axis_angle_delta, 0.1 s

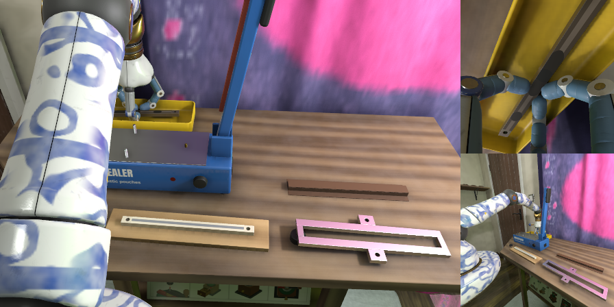R 657 162 10, 1 -1 -100, 99 17 1, 14, tips 0 -18 132, 9 9 130, -10 9 130. Base. Camera -34 -162 527, 75 12 -65, 18 -98 3

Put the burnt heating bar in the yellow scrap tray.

position: 0.0 0.0 0.0; gripper: 1.8; thumb: 0.0 -0.3 0.0; index: 0.3 0.1 0.0; middle: -0.3 0.1 0.0
base: 0.0 0.0 0.0
